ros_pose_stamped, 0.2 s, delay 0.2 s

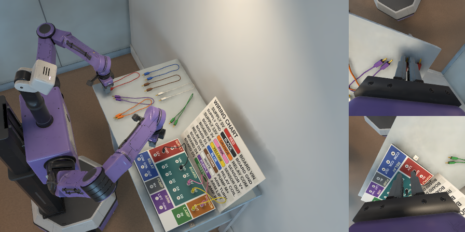R 465 -168 165, 0 2 -100, 59 81 2, 22. L 339 271 24, 0 0 -100, -28 96 0, 10. Base. Camera 256 -811 1454, 22 49 -84, 95 -32 6
right_pose: {position: {x: 0.4646, y: -0.1675, z: 0.1646}, orientation: {x: -0.312, y: -0.950, z: -0.010, w: 0.003}}
right_gripper: {position: 0.0224}
left_pose: {position: {x: 0.3394, y: 0.2711, z: 0.0242}, orientation: {x: -0.140, y: 0.990, z: -0.001, w: 0.001}}
left_gripper: {position: 0.0104}
base: {forward: 0.0000, left: 0.0000, turn_left: 0.000}

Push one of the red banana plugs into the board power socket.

right_pose: {position: {x: 0.4973, y: -0.1757, z: 0.1873}, orientation: {x: -0.493, y: -0.852, z: -0.154, w: 0.089}}
left_pose: {position: {x: 0.3473, y: 0.2565, z: 0.1411}, orientation: {x: -0.079, y: 0.997, z: -0.027, w: -0.001}}
left_gripper: {position: 0.0004}
base: {forward: -0.0001, left: 0.0000, turn_left: 0.000}
